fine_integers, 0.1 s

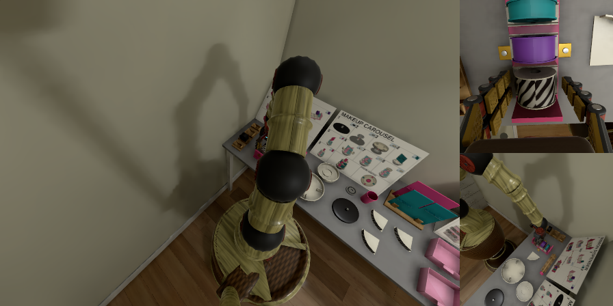R 315 -431 60, 0 0 -100, -100 -4 0, 76. Base. Camera 26 136 932, 40 -38 -83, -69 -72 0
31457,-43110,6005,-22632,21750,55,7616,0,0,0

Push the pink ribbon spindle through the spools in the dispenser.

31490,-43138,6023,-22638,21749,61,7589,-4,-4,2
